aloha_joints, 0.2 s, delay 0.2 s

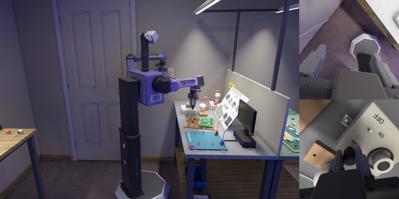R joints 93 14 70 72 73 87 16, 559 -36 89, 0 0 -100, -27 96 0, 27. L joints 152 61 38 103 -28 -110 65, 470 350 325, 0 0 -100, 0 -100 0, 94. Torso joints 834. Base. Camera -794 -1435 731, 50 82 -29, 85 -53 -1
[2.650, 1.059, 0.667, 1.791, -0.490, -1.922, 1.128, 1.00, 1.615, 0.237, 1.228, 1.257, 1.276, 1.512, 0.281, 0.28, 0.834, 0.000, 0.000, 0.000]

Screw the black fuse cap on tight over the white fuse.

[2.648, 1.058, 0.668, 1.788, -0.490, -1.921, 1.126, 1.00, 1.571, 0.230, 1.286, 1.235, 1.205, 1.555, 1.239, 0.24, 0.833, 0.000, 0.000, 0.000]
